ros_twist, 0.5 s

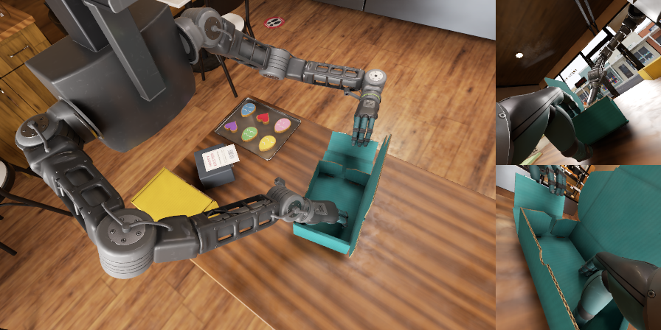R 562 90 16, 1 1 -100, 68 73 1, 96, tips 15 -12 123, 21 104 125, 3 106 125, -13 107 121. L 519 363 80, 24 -69 -68, -21 64 -74, 65, tips 15 -7 125, 22 -86 126, 4 -87 125, -13 -87 122. Base. Camera 698 -240 839, -45 36 -82, 77 63 -14

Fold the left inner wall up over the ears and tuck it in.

right_twist: {linear: {x: 0.000, y: 0.000, z: 0.000}, angular: {x: 0.00, y: 0.00, z: 0.00}}
right_gripper: {position: 0.096}
right_thumb: {thumb_x: 0.000, thumb_y: 0.000, thumb_z: 0.000}
right_index: {index_x: 0.000, index_y: 0.000, index_z: 0.000}
right_middle: {middle_x: 0.000, middle_y: -0.002, middle_z: 0.001}
right_ring: {ring_x: 0.000, ring_y: 0.000, ring_z: 0.000}
left_twist: {linear: {x: 0.049, y: -0.132, z: -0.015}, angular: {x: 0.00, y: -0.21, z: -0.04}}
left_gripper: {position: 0.065}
left_thumb: {thumb_x: 0.000, thumb_y: 0.000, thumb_z: 0.000}
left_index: {index_x: -0.002, index_y: -0.001, index_z: 0.000}
left_middle: {middle_x: 0.000, middle_y: 0.000, middle_z: 0.000}
left_ring: {ring_x: 0.000, ring_y: 0.000, ring_z: 0.000}
cmd_vel: {linear: {x: 0.000, y: 0.000}, angular: {z: 0.000}}
